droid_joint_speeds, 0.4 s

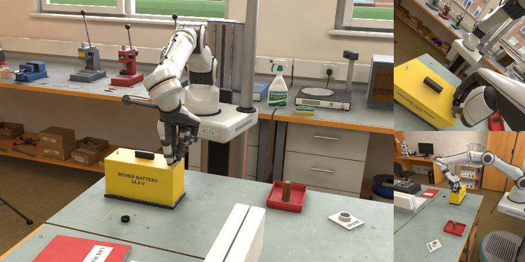R joints -22 55 50 -53 145 130, 604 218 157, 0 1 -100, -97 -25 0, 20, tips 23 46 176, 34 88 178, 9 88 177, -14 61 79, -31 60 72. Torso joints 525. Base. Camera 1651 927 686, -81 -48 -33, -52 85 2

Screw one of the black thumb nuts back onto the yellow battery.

[-0.35, -0.42, 0.72, -0.30, -0.99, -0.91, 0.84, 0.000, 0.000, 0.000, 0.001, 0.003, 0.001, 0.000, 0.003, 0.000, 0.000, 0.000, 0.000, 0.000, 0.000, 0.000, 0.000, 0.000, 0.000, 0.000]
